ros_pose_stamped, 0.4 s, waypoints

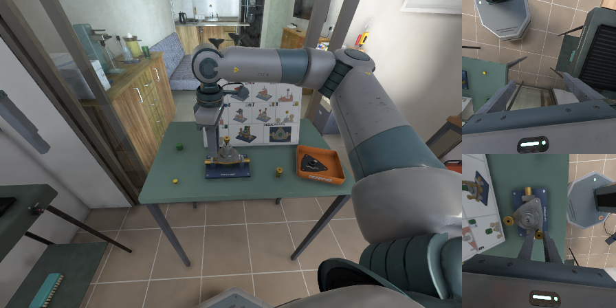R 532 -136 107, 0 0 -100, -85 52 0, 23. L 542 315 235, 0 0 -100, 0 100 0, 128. Camera 133 -31 468, 68 -28 -68, -38 -93 0
right_pose: {position: {x: 0.5323, y: -0.1359, z: 0.1075}, orientation: {x: -0.489, y: 0.872, z: 0.001, w: 0.001}}
right_gripper: {position: 0.0234}
left_pose: {position: {x: 0.5425, y: 0.3155, z: 0.2354}, orientation: {x: 0.000, y: -1.000, z: 0.000, w: 0.001}}
left_gripper: {position: 0.1280}

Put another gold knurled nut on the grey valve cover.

right_pose: {position: {x: 0.5320, y: -0.1359, z: 0.1067}, orientation: {x: -0.346, y: 0.938, z: 0.000, w: 0.001}}
right_gripper: {position: 0.0000}
left_pose: {position: {x: 0.5424, y: 0.3157, z: 0.2355}, orientation: {x: 0.000, y: -1.000, z: -0.001, w: 0.001}}
